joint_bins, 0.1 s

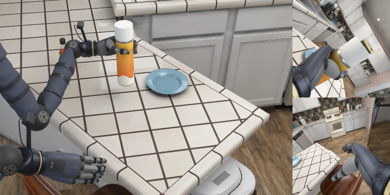R joints 72 22 -62 89 -109 49 -119, 605 90 311, -16 74 -65, 97 25 5, 96, tips 15 -12 123, 21 106 124, 4 106 125, -13 107 122, -28 104 102. L joints 31 4 90 113 48 -68 28, 366 663 258, 100 2 7, 1 -100 4, 33, tips 15 -14 124, 21 -65 124, 5 -58 125, -12 -64 121, -27 -89 109. Torso joints 732. Camera 1185 -531 1226, -41 65 -64, 83 55 3

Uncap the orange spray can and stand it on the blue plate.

120 126 132 123 140 118 114 255 128 128 128 128 128 128 128 128 128 128 128 128 128 128 128 129 127 125 129 129 125 131 48 128 128 128 128 128 128 128 128 128 128 128 128 128 128 128 128
